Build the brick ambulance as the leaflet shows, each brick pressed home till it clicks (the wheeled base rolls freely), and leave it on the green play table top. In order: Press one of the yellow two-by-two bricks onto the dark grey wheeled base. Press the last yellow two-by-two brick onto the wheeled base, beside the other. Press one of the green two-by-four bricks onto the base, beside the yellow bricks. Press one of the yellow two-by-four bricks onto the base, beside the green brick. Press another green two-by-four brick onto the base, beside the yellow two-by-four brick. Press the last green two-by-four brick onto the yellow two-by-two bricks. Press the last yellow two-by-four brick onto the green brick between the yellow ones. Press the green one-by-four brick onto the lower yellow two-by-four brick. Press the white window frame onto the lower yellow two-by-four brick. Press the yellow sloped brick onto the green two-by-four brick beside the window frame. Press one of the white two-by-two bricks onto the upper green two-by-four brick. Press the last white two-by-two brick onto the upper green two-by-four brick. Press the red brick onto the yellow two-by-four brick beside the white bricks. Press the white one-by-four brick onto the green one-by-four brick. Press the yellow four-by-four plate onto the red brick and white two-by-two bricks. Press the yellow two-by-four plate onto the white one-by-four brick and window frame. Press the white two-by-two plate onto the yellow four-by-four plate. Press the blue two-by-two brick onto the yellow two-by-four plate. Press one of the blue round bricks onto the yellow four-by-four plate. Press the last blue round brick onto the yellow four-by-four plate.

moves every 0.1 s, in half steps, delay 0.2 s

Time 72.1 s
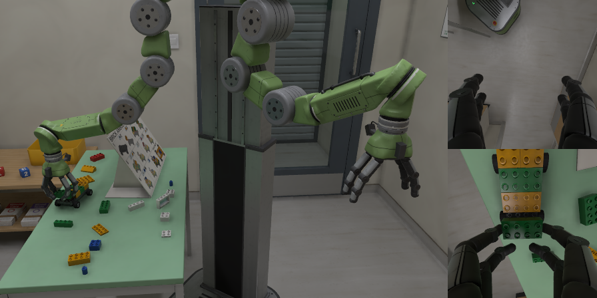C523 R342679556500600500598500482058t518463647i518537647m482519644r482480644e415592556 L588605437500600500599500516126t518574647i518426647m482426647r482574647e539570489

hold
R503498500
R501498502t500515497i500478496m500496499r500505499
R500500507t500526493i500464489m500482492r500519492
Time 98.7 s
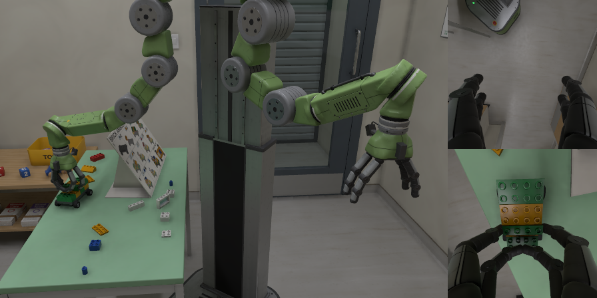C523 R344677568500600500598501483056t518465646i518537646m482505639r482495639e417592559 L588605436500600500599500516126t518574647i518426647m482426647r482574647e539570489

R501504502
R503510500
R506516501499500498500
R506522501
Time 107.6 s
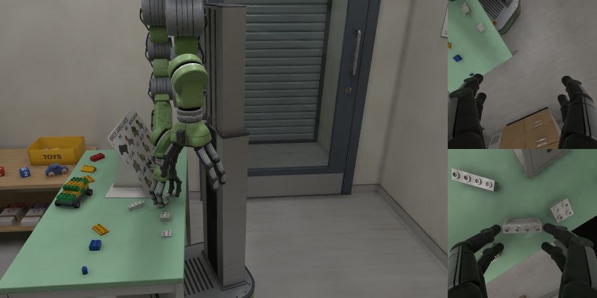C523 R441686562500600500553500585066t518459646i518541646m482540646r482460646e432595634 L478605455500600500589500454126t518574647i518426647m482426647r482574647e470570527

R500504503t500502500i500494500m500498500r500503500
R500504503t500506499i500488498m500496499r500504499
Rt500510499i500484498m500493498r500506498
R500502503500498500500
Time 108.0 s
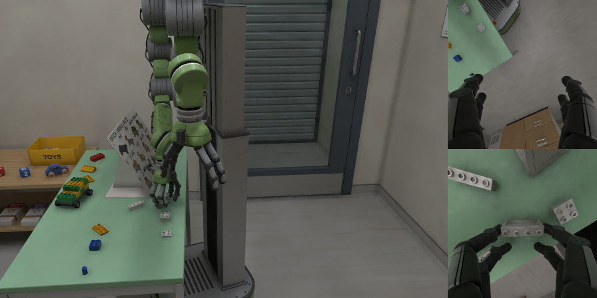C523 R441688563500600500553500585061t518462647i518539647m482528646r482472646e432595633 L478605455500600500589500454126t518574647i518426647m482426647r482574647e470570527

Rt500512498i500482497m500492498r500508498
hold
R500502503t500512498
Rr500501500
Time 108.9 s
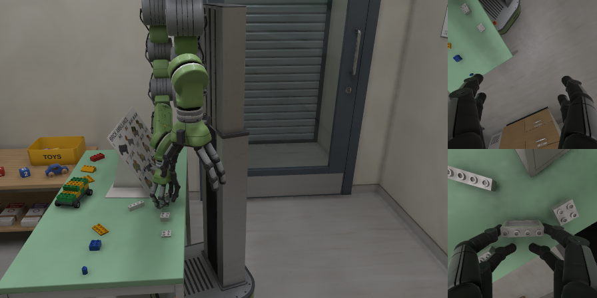C523 R441688563500600500553500585058t518463647i518537646m482519644r482481644e432595633 L478605455500600500589500454126t518574647i518426647m482426647r482574647e470570527

R462446488
R431444478500502500500
R405450470501510502500
R388456467501520502500
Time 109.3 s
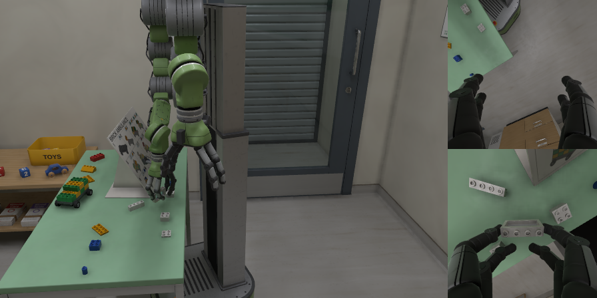C523 R436679561501600500553500585058t518463647i518537646m482519644r482481644e431594635 L478605455500600500589500454126t518574647i518426647m482426647r482574647e470570527

R378466467501534502500
R374472472501546502500
R372478478501552502500
R372482486500554503500
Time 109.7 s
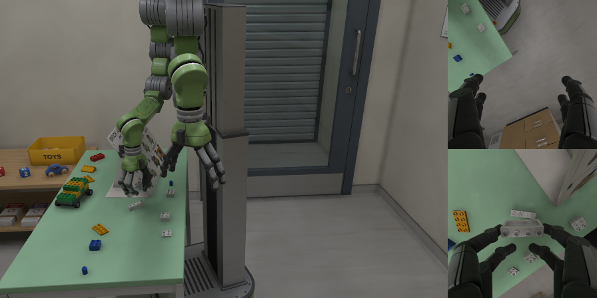C523 R412670554501600500567499574058t518463647i518537646m482519644r482481644e429592629 L478605455500600500589500454126t518574647i518426647m482426647r482574647e470570527

R371488494500554503500
R369494502501554502500
R370498511501554502500
R371500518500554503500
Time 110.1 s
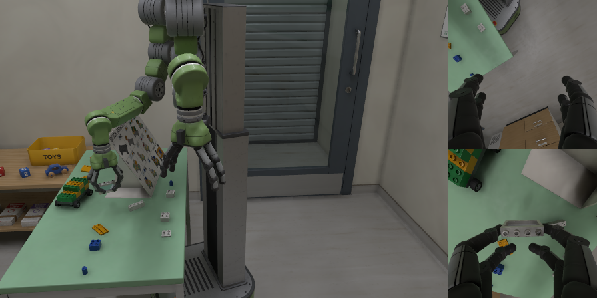C523 R385668552501600500590499543058t518463647i518537646m482519644r482481644e422591620 L478605455500600500589500454126t518574647i518426647m482426647r482574647e470570527

R372502527500554503500
R376502532500554503500
R387502534501548502500
R406506530501540502500
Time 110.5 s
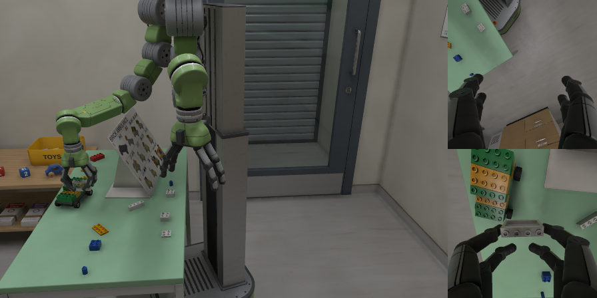C523 R359668556501600500600499506058t518463647i518537646m482518644r482481644e410588613 L478605455500600500589500454126t518574647i518426647m482426647r482574647e470570527

R445518519500524503500
R481528508500510503500
R500522503
hold
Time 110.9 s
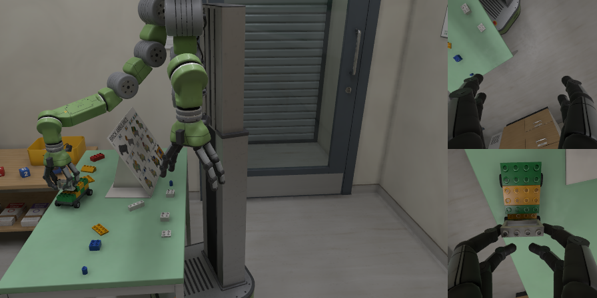C523 R343671561501600500598499482058t518463647i518537646m482518644r482481644e398584610 L477605455500600500589500454126t518574647i518426647m482426647r482574647e470570527

hold
hold
hold
hold
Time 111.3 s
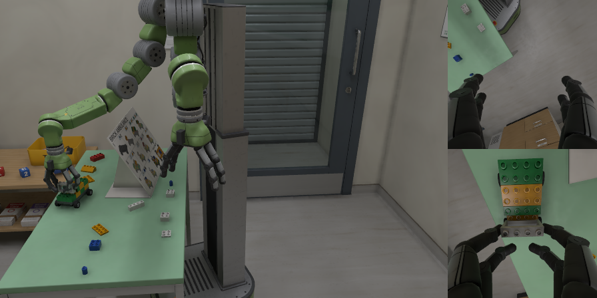C523 R343673561500600500598500482058t518463647i518537646m482518644r482481644e397585609 L478605455500600500589500454126t518574647i518426647m482426647r482574647e470570527

hold
R501498504
hold
hold
R501498502
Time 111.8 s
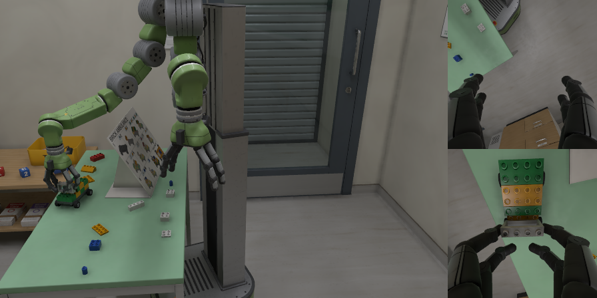C523 R342673561500600500598500482058t518463647i518537646m482518644r482481644e397585609 L478605455500600500589500454126t518574647i518426647m482426647r482574647e470570527

hold
R502498506t500520495i500470493m500489496r500511496
R505498514t500532490i500456484m500475488r500525488
R507500517t500536487i500450479m500471485r500529484
R506504513t500539486i500447477m500478488r500522488
R505506507m500482490r500518490
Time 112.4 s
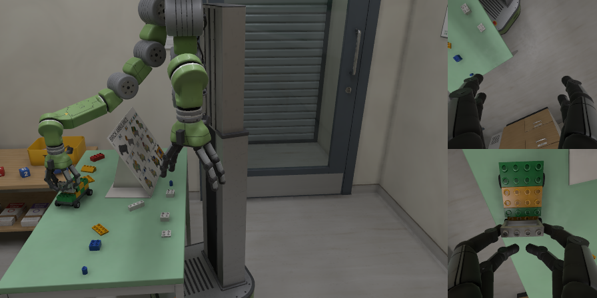C523 R343673562500600500598500482057t518464646i518537646m482508640r482491640e398585610 L478605455500600500589500454126t518574647i518426647m482426647r482574647e470570527

R502506503m500483491
hold
R497500502
R497500502
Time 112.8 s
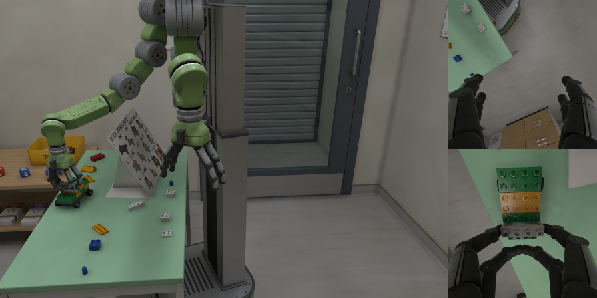C523 R344674563500600500598500482056t518465646i518537646m482505638r482495639e399586611 L478605455500600500589500454126t518574647i518426647m482426647r482574647e470570527

R497500502
R498500504
R500500503
R502504503
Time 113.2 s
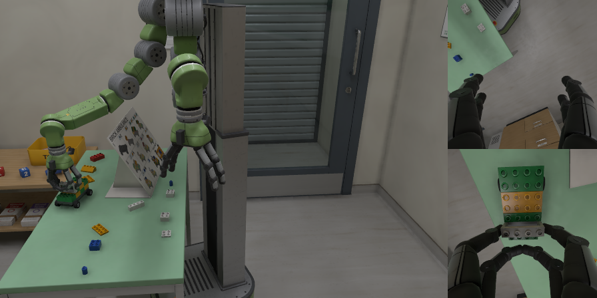C523 R343674563500600500598500482056t518465646i518537646m482505639r482495639e398586611 L478605455500600500589500454126t518574647i518426647m482426647r482574647e470570527

R504512502
R505516504502500499500
R507520507
R507520507
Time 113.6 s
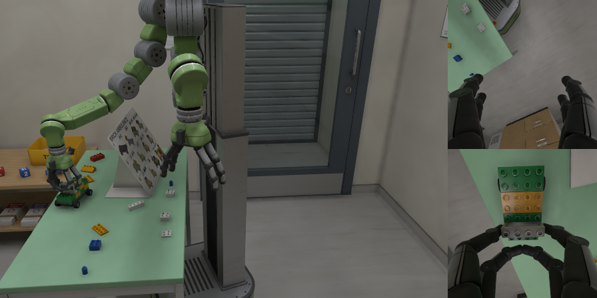C523 R343675563500600500598500482056t518465646i518538646m482505639r482495639e398586611 L478605455500600500589500454126t518574647i518426647m482426647r482574647e470570527

hold
hold
hold
hold
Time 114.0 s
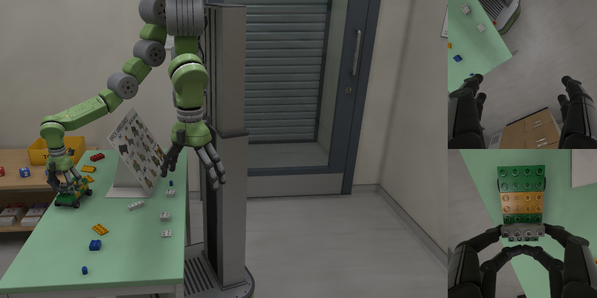C523 R343676563500600501598500482056t518465646i518537646m482505639r482495639e397585610 L478605455500600500589500454126t518574647i518426647m482426647r482574647e470570527

R503508505t500529491i500458486m500486493r500514493
R501500502500500500500t500510498i500484498m500495498r500505498
R501498502t500499500i500500501m500501500r500499500
R501498502t500499500i500501500
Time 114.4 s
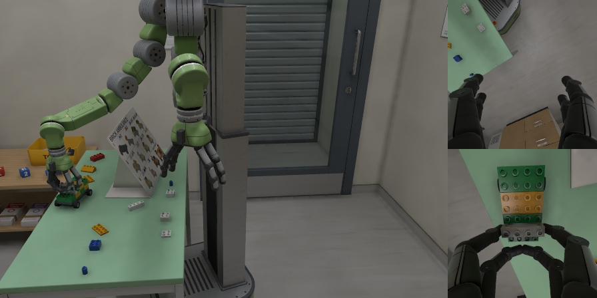C523 R343675563500600501598500482056t518465646i518538646m482505639r482494639e397585609 L478605455500600500589500454126t518574647i518426647m482426647r482574647e470570527

Rt500498500i500501500m500501500r500499500
Rt500498500i500501500m500502500r500498500
R501496502t500495500i500504500m500508502r500492502
R501492502t500490500i500511499m500524505r500476505
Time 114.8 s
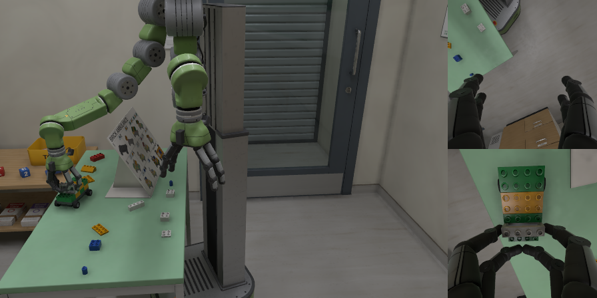C523 R343675563500600501598500482062t518463646i518541647m482507639r482492640e397585610 L478605455500600500589500454126t518574647i518426647m482426647r482574647e470570527

R501476502t500490500i500511500m500532506r500469506
R502460506t500501500i500499500m500521504r500480504
R500452524t500499500i500501500m500516502r500485502
R498456548500502500500t500496500i500504500m500513501r500488501
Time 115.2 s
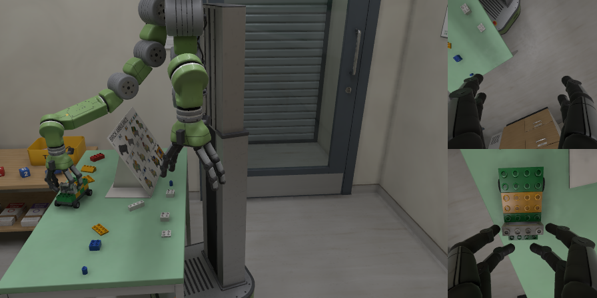C523 R343673563500600501598500482079t518454646i518549646m482526644r482473645e398585610 L478605455500600500589500454126t518574647i518426647m482426647r482574647e470570527

R495472582500504500500t500495501i500505500r500489501
R489488609500504500500t500498500i500501500r500493500
R487500623499506498500t500501500i500498500
R484506626i500496500
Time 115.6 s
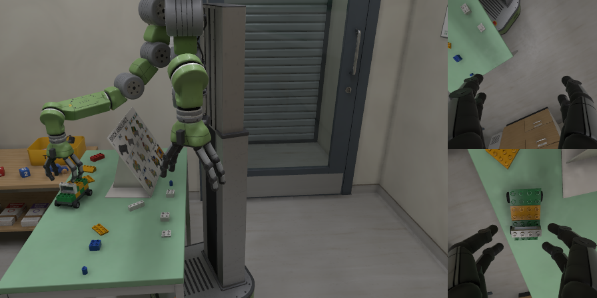C523 R342664572499600501598501480085t518451647i518552647m482545647r482455647e403587618 L478605455500600500589500454126t518574647i518426647m482426647r482574647e470570527

R486512625502506499500m500501500
R488516624503506500500
R488516624501506502500e514500534
R492518623
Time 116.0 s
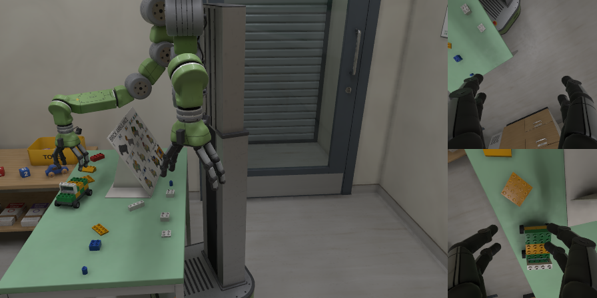C523 R339665598500600499597500477081t518452647i518549647m482547647r482452647e409590629 L478605455500600500589500454126t518574647i518426647m482426647r482574647e470570527

R491520619502504499500
R492524609502504499500
R493522586501504502500
R496520560
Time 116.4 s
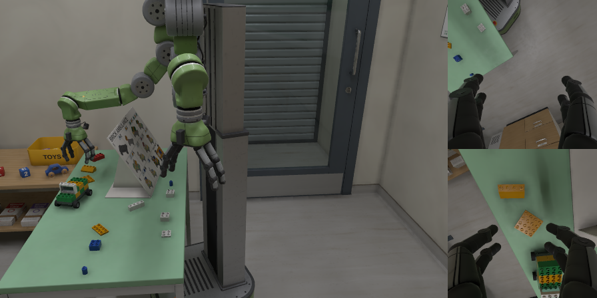C523 R337669623500600499596499474080t518452647i518548647m482548647r482452647e411590636 L478605455500600500589500454126t518574647i518426647m482426647r482574647e470570527

R498510531
R499502513
hold
hold
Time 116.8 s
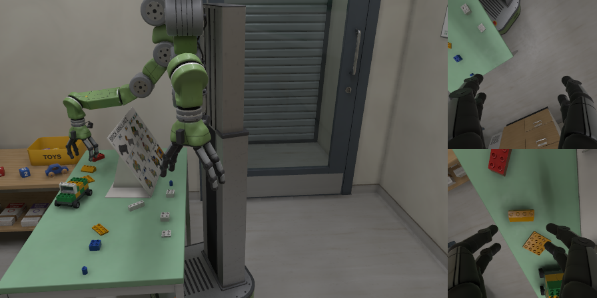C523 R336673636500600499596500472080t518452647i518548647m482548647r482452647e410591638 L478605455500600500589500454126t518574647i518426647m482426647r482574647e470570527

hold
hold
R500524503
R501548504500498500500
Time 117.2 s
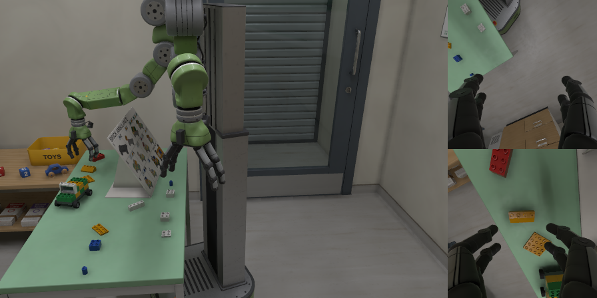C523 R336673636500600500596500472080t518452647i518548647m482548647r482452647e411591638 L478605455500600500589500454126t518574647i518426647m482426647r482574647e470570527

R503560508
R502556506500498500500t500502500i500497500m500497500r500503500
R501548504t500508500i500492500m500492500r500508500
R502538503t500511500i500488500m500488500r500512500
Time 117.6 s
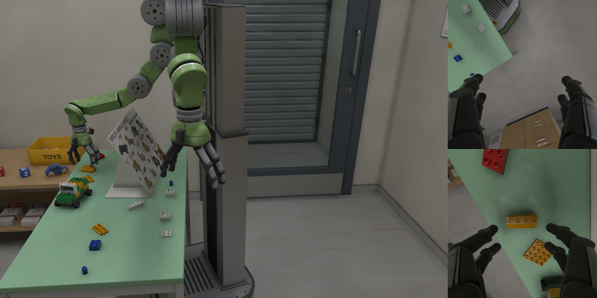C523 R336683637500600500596500473080t518452647i518548647m482548647r482452647e408592638 L478605455500600500589500454126t518574647i518426647m482426647r482574647e470570527

R504526502t500510500i500488500m500488500r500512500
R503514500t500511500i500488500m500488500r500512500
R501506502t500499500i500500499m500488500r500512500
Rt500502499i500495499m500498499r500502499
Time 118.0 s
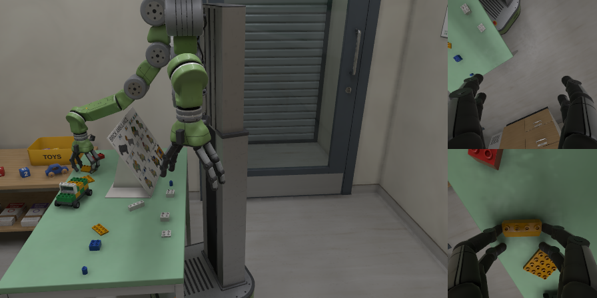C523 R336690637500600500596500473060t518461647i518538647m482536647r482464647e405593638 L478605455500600500589500454126t518574647i518426647m482426647r482574647e470570527

R503504500t500506499i500489498m500496498r500504498
Rt500511498i500485498m500493497r500507497
R501502502m500492498r500508498
R501502502t500512499i500483498m500492499r500508499
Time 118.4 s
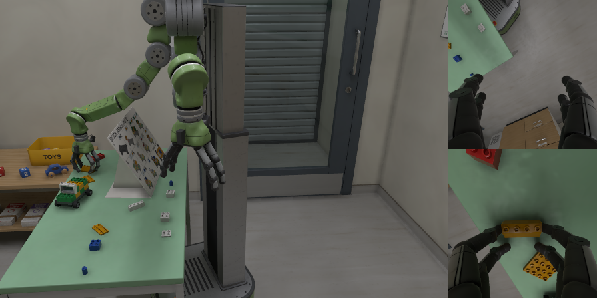C523 R336691637500600500596500473059t518462646i518537646m482528645r482472645e404593638 L478605455500600500589500454126t518574647i518426647m482426647r482574647e470570527

hold
hold
hold
hold
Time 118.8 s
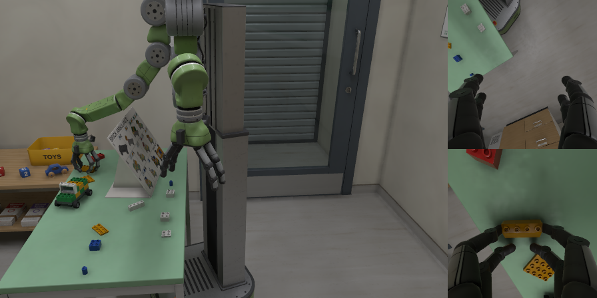C523 R336691637500600500596500473058t518463647i518537646m482519644r482481644e404593638 L478605455500600500589500454126t518574647i518426647m482426647r482574647e470570527

R501498502
R503494500
R502476499
R503458493
R503444466
R505440435500498500500
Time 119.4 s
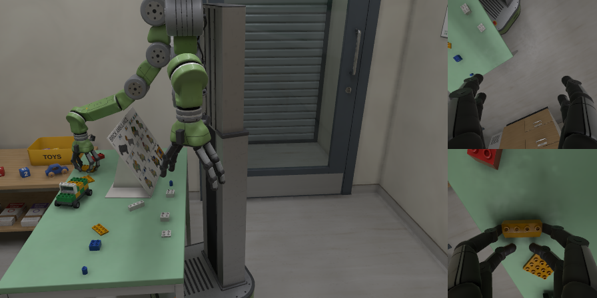C523 R336689637500600500596500473058t518463647i518537647m482519644r482481644e405593638 L477605455500600500589500454126t518574647i518426647m482426647r482574647e470570527

R507440409
R509446393499496498500
R509452385499496498500
R510456383499496498500
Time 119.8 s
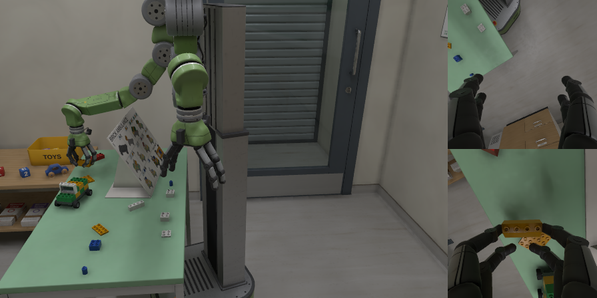C523 R337677625499600501597501474058t518463647i518537647m482519644r482481644e410592636 L478605455500600500589500454126t518574647i518426647m482426647r482574647e470570527

R511462381499496498500
R511466381499496498500
R513472380497496500500
R513478377497494500500
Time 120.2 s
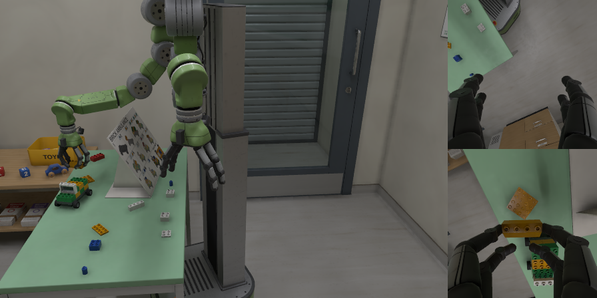C523 R338668601500600501597500477058t518463647i518537647m482519644r482481644e408590629 L478605455500600500589500454126t518574647i518426647m482426647r482574647e470570527

R512488376
R509496378499496498500
R508510394
R507526414498498501500
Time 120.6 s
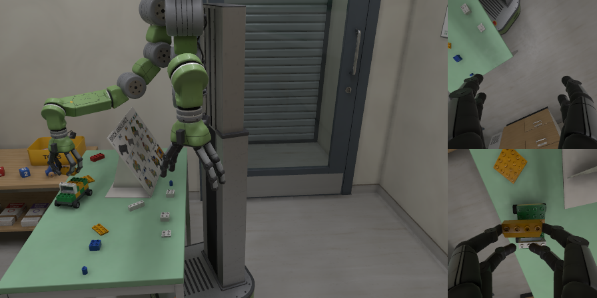C523 R341663575500600501598500480058t518463647i518537647m482519644r482481644e402587618 L478605455500600500589500454126t518574647i518426647m482426647r482574647e470570527

R506552449
R503568483
R502550503
R501518504
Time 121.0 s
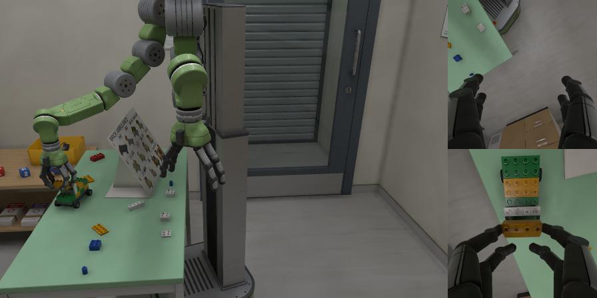C523 R342669556500600502598500482058t518463647i518537647m482519644r482481644e395582606 L478605455500600500589500454126t518574647i518426647m482426647r482574647e470570527

hold
hold
R500500510t500515497i500478496m500496499r500504499
R502500516t500526493i500464489m500482493r500518493
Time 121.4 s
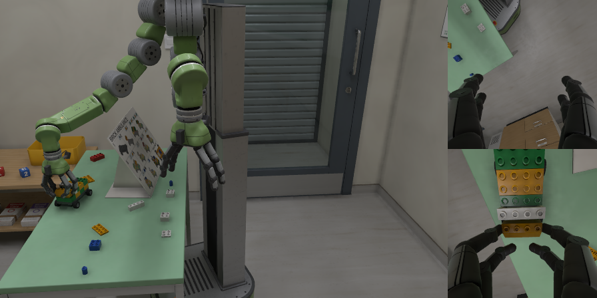C523 R342676556500600501598500482058t518463647i518537647m482519644r482481644e394582604 L478605455500600500589500454126t518574647i518426647m482426647r482574647e470570527

R502502516t500536487i500451479m500470484r500530484
R501504509i500450479
R501506504t501539486i500447476m500481490r500519490
R502508503m500482491r500518491
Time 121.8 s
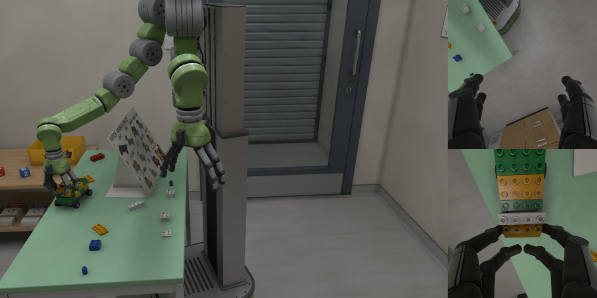C523 R342676558500600500598500482057t518464646i518537646m482506639r482494639e395583606 L478605455500600500589500454126t518574647i518426647m482426647r482574647e470570527

R502514503
R503522505
R506528508
R508534511500500497500
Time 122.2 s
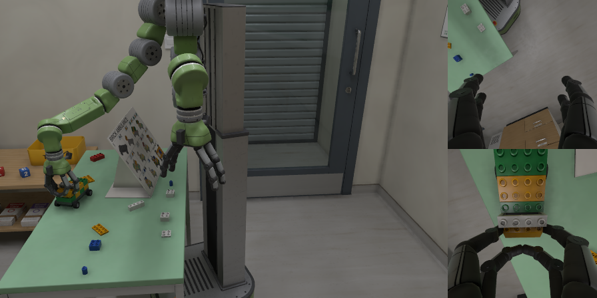C523 R342677558500600500598500482056t519465646i518537646m482505639r482495639e394583605 L478605455500600500589500454126t518574647i518426647m482426647r482574647e470570527

R508530511
hold
hold
hold
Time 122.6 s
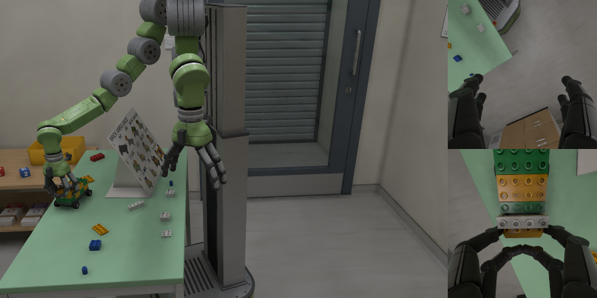C523 R342678558500600501598500482056t519465646i518537646m482505639r482495639e392581604 L478605455500600500589500454126t518574647i518426647m482426647r482574647e470570527

R507522510
R506514508t500529491i500458486m500486492r500514492
R503508505t500510498i500484498m500495497r500505497
R501504502498500501500t500499500i500500501m500501500r500499500
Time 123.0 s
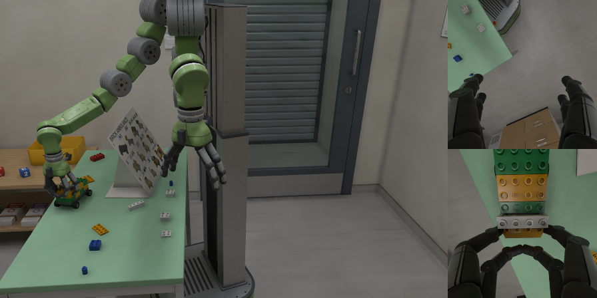C523 R342678558500600501598500482056t519465646i518537646m482505639r482495639e392581603 L478605455500600500589500454126t518574647i518426647m482426647r482574647e470570527

R501502502t500499500i500501500
Rt500498500m500501500r500499500
R502498503t500498500i500501500m500502500r500498500
Rt500495500i500504500m500508502r500492502
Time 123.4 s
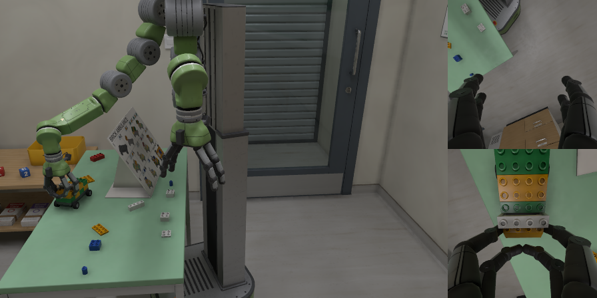C523 R342678558500600501598500482061t519463646i518540647m482507640r482493640e393582604 L478605455500600500589500454126t518574647i518426647m482426647r482574647e470570527

Rt500489500i500511500m500524505r500476505
R501492502t500489501i500511500m500532506r500468506
R502476503t499494500i500506500m500528504r500472504
R508460501500498500500t499505500i500496500m500505502r500495502
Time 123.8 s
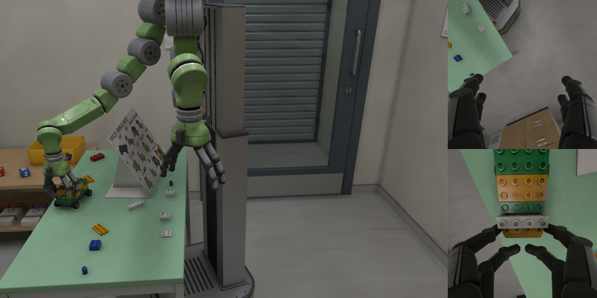C523 R342678558500600501598500482071t519457646i518544646m482516642r482485642e393582604 L478605455500600500589500454126t518574647i518426647m482426647r482574647e470570527

R535454497500484500500t500512500i500488500
R566454492500468500500t500513500i500488500m500495500r500505500
R600466488500450500500t500511500i500488500m500497500r500503500
R619480481499438498500t500505500i500495500
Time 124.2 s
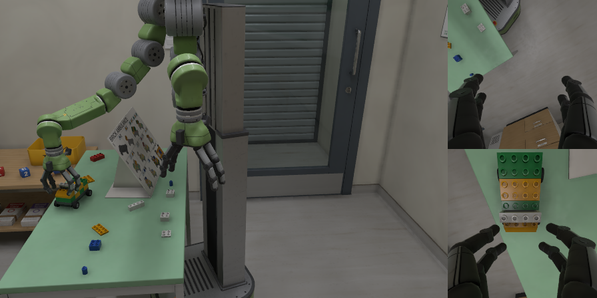C523 R344671557500600501599500486072t518457646i518546646m482535647r482465647e398584608 L478605455500600500589500454126t518574647i518426647m482426647r482574647e470570527

R627496478500434497500t500503500i500495500
R626504477500432497500t500502500m500496500r500504500e556506519
R626510477500432497500t500508498i500489498m500488497r500512497e550504518
R627512478499432498500t500501500i500499500m500499500r500501500e544504517
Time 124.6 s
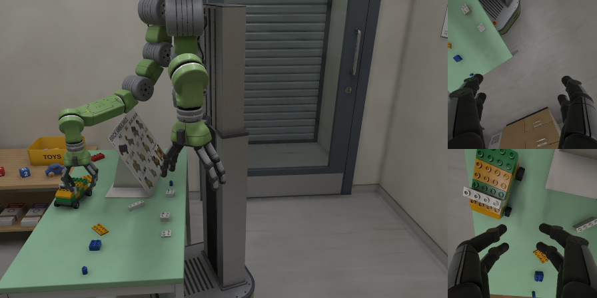C523 R367666553499600500596501526053t518467646i518536647m482533647r482467647e413589614 L478605455500600500589500454126t518574647i518426647m482426647r482574647e470570527

R628516480499432498500i500500501m500503500r500497500
R628516480499432498500t500496501i500503501
R629516482499432498500
R628516483499434498500
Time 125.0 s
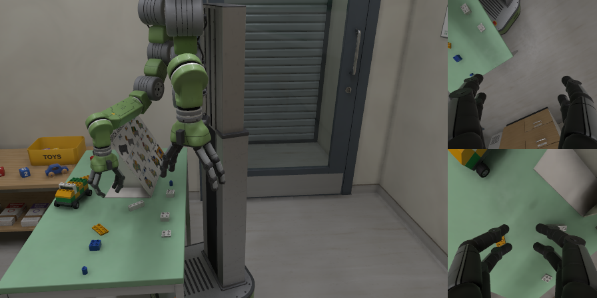C523 R393669548499600500573500569045t518470646i518531646m482528646r482472646e422590618 L478605455500600500589500454126t518574647i518426647m482426647r482574647e470570527

R628518487500434497500
R627518488500434497500
R622520489500442497500
R615522489498456497500
